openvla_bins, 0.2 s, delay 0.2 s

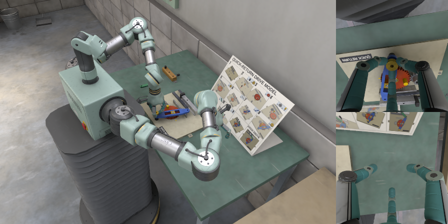R 231 102 1213, 34 63 70, 0 75 -66, 75, tips 0 -46 147, 39 23 146, -39 22 146. L -65 3 1434, 1 71 70, -78 -44 45, 23, tips 0 19 146, 17 -10 146, -17 -10 147. Base. Camera 1057, -1 -72 -70

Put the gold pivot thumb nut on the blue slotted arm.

128 128 128 128 128 128 135 128 128 128 128 128 128 128 128 128 129 128 128 128 93 94 53 128 130 128 130 126 128 126 127 128 128 128 128
